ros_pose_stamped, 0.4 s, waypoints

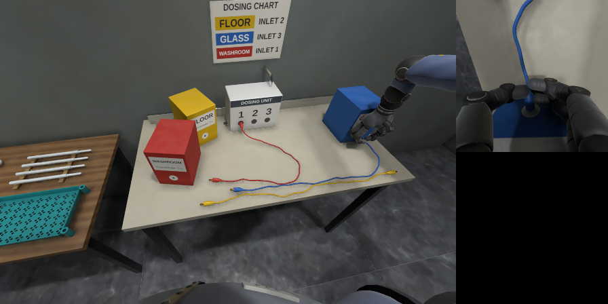R 778 -663 49, 3 -4 -100, -2 100 -4, 1, tips 0 -16 159, 15 2 160, -15 13 161. Base. Head 0 48. Camera 132 -8 687, 66 1 -75, 1 -100 -1
pose: {position: {x: 0.7776, y: -0.6631, z: 0.0489}, orientation: {x: -0.011, y: 1.000, z: -0.021, w: 0.013}}
gripper: {position: 0.0011}
thumb: {thumb_x: 0.0000, thumb_y: -0.0161, thumb_z: 0.1591}
index: {index_x: 0.0152, index_y: 0.0024, index_z: 0.1600}
middle: {middle_x: -0.0152, middle_y: 0.0127, middle_z: 0.1613}
base: {forward: 0.0000, left: 0.0000, turn_left: 0.000}
head: {pan: 0.007, tilt: 0.841}

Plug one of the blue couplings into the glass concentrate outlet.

pose: {position: {x: 0.7849, y: -0.6617, z: 0.0492}, orientation: {x: -0.013, y: 1.000, z: -0.016, w: 0.014}}
gripper: {position: 0.0000}
thumb: {thumb_x: 0.0000, thumb_y: 0.0031, thumb_z: 0.1471}
index: {index_x: 0.0152, index_y: -0.0116, index_z: 0.1509}
middle: {middle_x: -0.0152, middle_y: -0.0038, middle_z: 0.1518}
base: {forward: 0.0005, left: 0.0007, turn_left: 0.001}
head: {pan: 0.008, tilt: 0.839}
